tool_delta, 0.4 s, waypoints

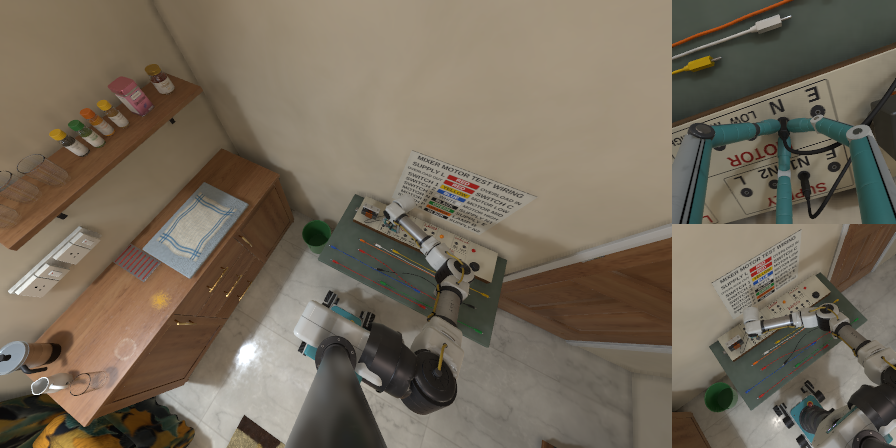R 312 1167 517, 2 100 5, -22 -4 97, 9, tips 0 -11 198, 9 5 199, -9 6 199. Base. Camera 1991, 0 91 42, 100 0 0

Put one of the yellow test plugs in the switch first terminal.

R504480451499502504519t500492501i509505500m491504500 B500500500
